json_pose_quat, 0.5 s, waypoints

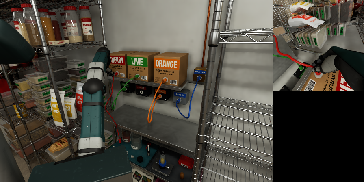R 724 -188 1216, 26 -63 -74, 83 54 -17, 0, tips 18 38 126, 27 52 126, 5 46 121. Base. Camera -401 -64 1513, 90 -24 -37, -28 -96 -4
{"arm": {"position": [0.724, -0.188, 1.216], "rotation": [0.275, 0.418, 0.832, -0.239], "gripper": 0.000, "thumb": [0.018, 0.038, 0.126], "index": [0.027, 0.052, 0.126], "middle": [0.005, 0.046, 0.121]}, "base": [0.000, 0.000, 0.000]}

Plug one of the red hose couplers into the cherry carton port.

{"arm": {"position": [0.735, -0.195, 1.215], "rotation": [0.281, 0.418, 0.830, -0.239], "thumb": [0.017, 0.064, 0.116], "index": [0.021, 0.039, 0.121], "middle": [0.005, 0.046, 0.122]}, "base": [0.000, 0.000, -0.001]}
